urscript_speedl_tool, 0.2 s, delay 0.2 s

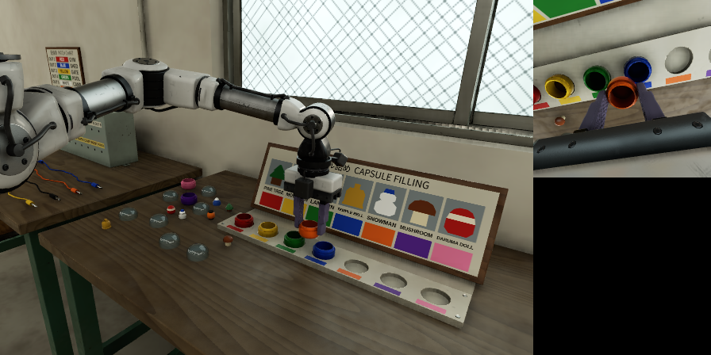R 99 339 668, 1 100 0, 80 0 -60, 45. Base. Camera 416, 1 33 94, 100 -2 0

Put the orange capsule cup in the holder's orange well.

speedl(in_tool([0.019, 0.173, 0.026, 0.00, 0.00, 0.00]), a=5)
rq_move(160)
set_base([0.000, 0.000, 0.00])
